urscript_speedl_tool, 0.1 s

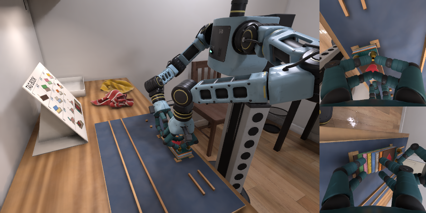R 43 396 588, 29 72 -63, 30 -70 -65, 28, tips 19 -22 131, 19 22 131, -19 22 131, -19 -23 131. L 77 391 487, -2 99 12, -99 0 -12, 4, tips 19 10 108, 19 -10 108, -19 -5 108, -19 6 107. Base. Camera 440, 1 43 90, 100 -2 0

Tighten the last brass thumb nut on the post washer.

speedl(in_tool([0.000, 0.000, 0.000, 0.00, 0.00, 0.00]), a=5) # right
rq_move(183) # right
set_thumb([0.000, 0.000, 0.000]) # right
set_index([0.000, 0.000, 0.000]) # right
set_middle([0.000, 0.000, 0.000]) # right
set_ring([0.000, 0.000, 0.000]) # right
speedl(in_tool([0.008, -0.038, -0.001, 0.25, 0.03, 2.11]), a=5) # left
rq_move(255) # left
set_thumb([0.000, -0.010, -0.011]) # left
set_index([0.000, 0.000, 0.000]) # left
set_middle([0.000, 0.011, -0.010]) # left
set_ring([0.000, 0.000, 0.000]) # left
set_base([0.000, 0.000, 0.00])
